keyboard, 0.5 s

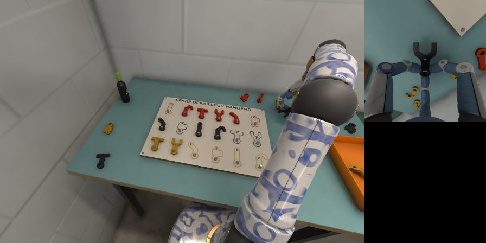R 457 487 502, 1 100 0, 3 0 100, 18, tips 0 -17 131, 15 8 131, -14 8 131. Base. Camera 1510, 0 74 67, 100 0 0

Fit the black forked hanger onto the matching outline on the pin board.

> a71 r13 s60 e53 x15 thumb 0 2 -1 index -3 -2 -3 middle 4 -2 -2
